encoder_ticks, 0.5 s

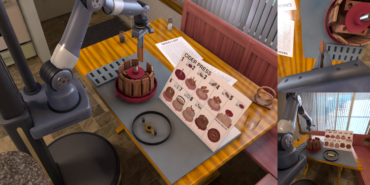R joints -16 45 70 0 65 77, 567 146 956, 0 1 -100, -88 -48 0, 7. Torso joints 513. Base. Camera -15 -916 1862, 32 60 -73, 88 -48 0
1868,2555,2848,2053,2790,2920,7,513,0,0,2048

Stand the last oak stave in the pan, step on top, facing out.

1957,2506,2959,2054,2729,2762,0,513,0,0,2048
